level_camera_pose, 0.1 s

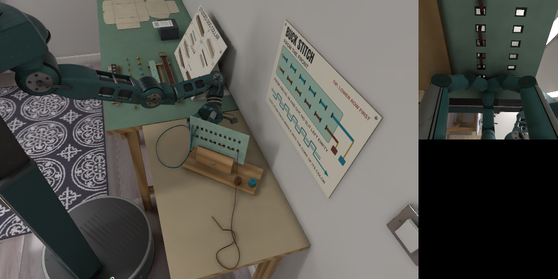R -5 737 695, -38 1 -92, -45 -88 18, 2, tips 0 -10 134, 4 2 136, -11 7 136. Base. Camera 889, 3 74 67, 100 -4 0
R499684424462501408455412518002t500500500i500500500m500500500 B500500500

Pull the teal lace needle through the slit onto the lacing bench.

R498684423462501408455412518000t500508494i483490485m518490487
